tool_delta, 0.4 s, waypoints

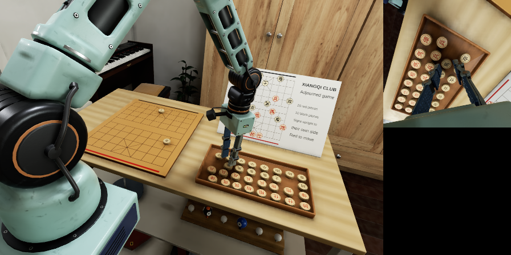R 155 477 550, 0 100 0, -41 0 91, 35. Base. Camera 1306, 3 55 83, 100 -6 0

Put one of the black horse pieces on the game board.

R499496507500500500500 B500500500
